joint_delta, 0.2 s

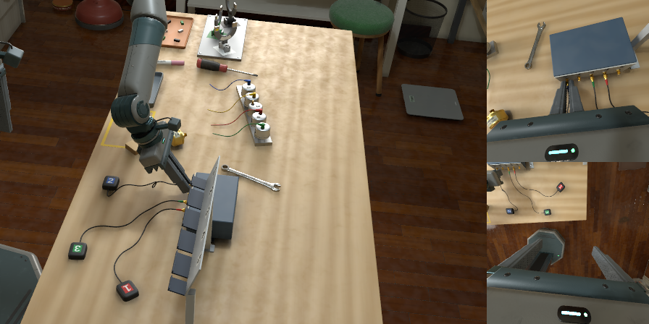R joints 122 56 -94 125 -63 98 -110, 445 -273 390, 0 0 -100, 0 -100 0, 128. L joints 91 23 -122 102 -129 68 -74, 681 144 34, 48 17 -86, 19 -98 -8, 7. Torso joints 736. Camera 1086 -1056 1136, -17 76 -63, 96 27 8

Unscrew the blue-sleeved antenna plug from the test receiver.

R499500500499499501499500 L442640564557366321579493
